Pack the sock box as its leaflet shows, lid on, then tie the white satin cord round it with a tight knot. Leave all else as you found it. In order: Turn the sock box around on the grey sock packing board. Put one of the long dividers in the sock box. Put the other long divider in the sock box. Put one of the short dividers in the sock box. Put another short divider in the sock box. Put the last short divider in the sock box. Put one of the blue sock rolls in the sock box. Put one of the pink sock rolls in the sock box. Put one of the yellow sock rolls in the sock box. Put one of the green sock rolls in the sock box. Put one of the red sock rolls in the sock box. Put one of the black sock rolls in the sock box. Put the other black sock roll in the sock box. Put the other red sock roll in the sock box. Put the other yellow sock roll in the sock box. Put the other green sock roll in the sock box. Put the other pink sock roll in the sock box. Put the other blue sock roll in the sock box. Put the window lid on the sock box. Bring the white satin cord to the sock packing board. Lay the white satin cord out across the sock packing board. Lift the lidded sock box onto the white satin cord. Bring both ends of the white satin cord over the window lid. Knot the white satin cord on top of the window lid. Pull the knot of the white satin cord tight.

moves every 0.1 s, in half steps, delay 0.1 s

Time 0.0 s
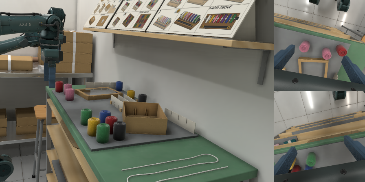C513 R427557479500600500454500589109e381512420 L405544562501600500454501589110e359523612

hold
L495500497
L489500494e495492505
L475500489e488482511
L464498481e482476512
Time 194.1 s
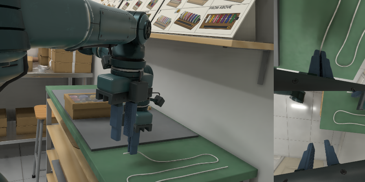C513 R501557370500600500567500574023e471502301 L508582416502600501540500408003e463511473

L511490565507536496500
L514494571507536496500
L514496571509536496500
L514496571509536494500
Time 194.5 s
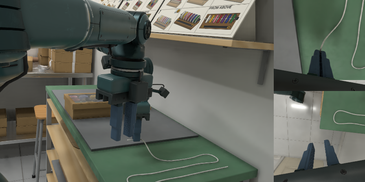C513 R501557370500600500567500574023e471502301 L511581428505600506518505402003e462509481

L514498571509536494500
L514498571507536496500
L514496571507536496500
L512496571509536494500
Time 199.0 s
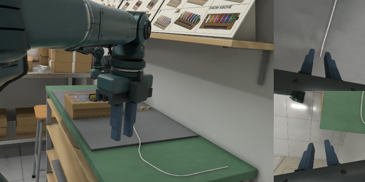C513 R501557370500600500567500574023e471502301 L467582586524596512415527455024e389511545

L500488500
hold
hold
B500501501
B500503511
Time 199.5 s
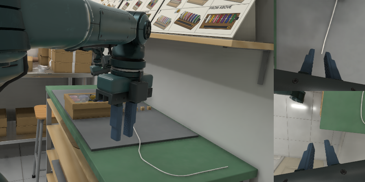C513 R501557370500600500567500574023e471502301 L467578586524596512415527455024e388510545

B499506528
B499509545
B499510552
B499509547
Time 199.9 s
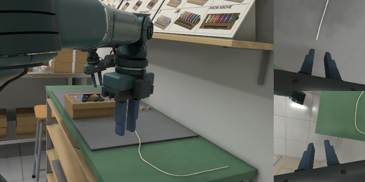C513 R503557384500600500560500580023e481502314 L448578595522596515419527447024e371510547

B499507533
B500503514
hold
hold
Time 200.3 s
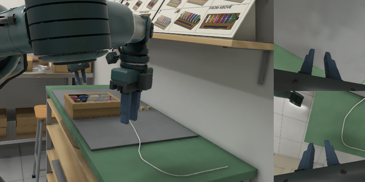C513 R504557395500600500553500585023e486502321 L432579601521596516424527441024e362510547

hold
hold
hold
hold
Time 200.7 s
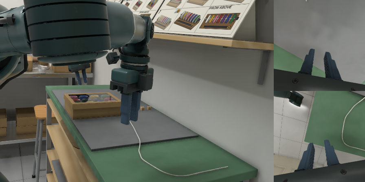C513 R504557395500600500553500585023e486502321 L433578601521596516424527441024e363510547

R502504508500504500500 L502488498
R504508520502508502506 L503474495498502500500
R507516535504516501500 L508450488496506503500
R508522551507524503506 L513428483495508503500
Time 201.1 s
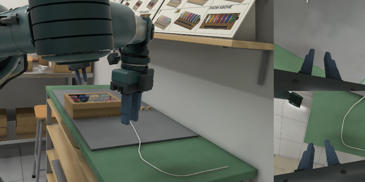C513 R505558397499600501557499582029e488502324 L433575600521597515423526441024e362509547

R511526565507530503500 L520414476495510503500
R512530571509532502506 L526414466493510504505
R515532575509534502500 L540434447493512505500
R515530575509534502503 L553460428493512505505
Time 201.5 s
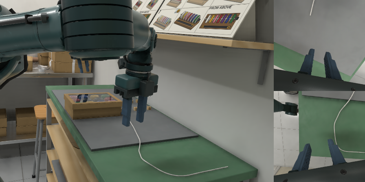C513 R507564411498600507574497568041e495502335 L438557594519598510418522446029e365505547

R515530577509534504500 L561482419493510505500e533480500
R513532575511534504500 L563496416493510504504e536478499
R513532575509534504500 L565500416494510501500e536486499
R515532575509534506500e518508560 L565500416496510499505e536492499
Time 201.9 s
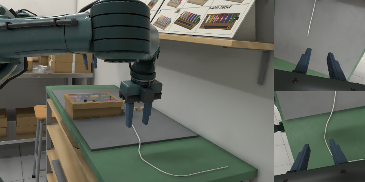C513 R510571428498599514588495546044e501504348 L451553576517599504413516453037e372501547

R515530575509534506500 L567500415499510494500e530492498
R514530573509532506500 L567502417502510489500e530492498
R513528567509530506500 L567500417502512487500e528492497
R512524559507526505500 L567500417502512487500
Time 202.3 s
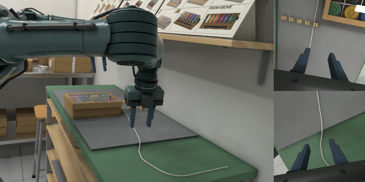C513 R512577442497598520597498526044e503506358 L463553560520598502411520458042e378500547

R508516541505518503500 L567498417502512487500
R505510526504512501500 L569498417503512485500
R502504512 L567500417503510485500
R501502504 L567500415504510487500e550486486
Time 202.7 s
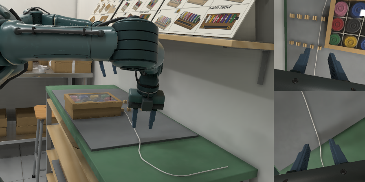C513 R514581451497597524599500511044e504509365 L478553542530595502410529467042e386498545

L567498417504512487500
L567500417506512487500
L566512420506512487500
L561530425504514489500
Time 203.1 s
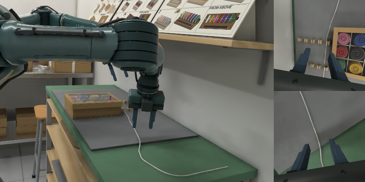C513 R514581452498597524599500511044e504509366 L492553524539592502411538475042e398496542

L546558442498514498500
L527582460494512509500
L511582475489510516500e544534483
L505566483488508521500
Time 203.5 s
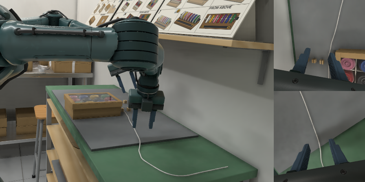C513 R514581452498597524599500511044e504509366 L502567510538592497409537484042e413503536

L500544488485504525500
L496528491483502530500
L495520493483502530500
L494518491483502530500
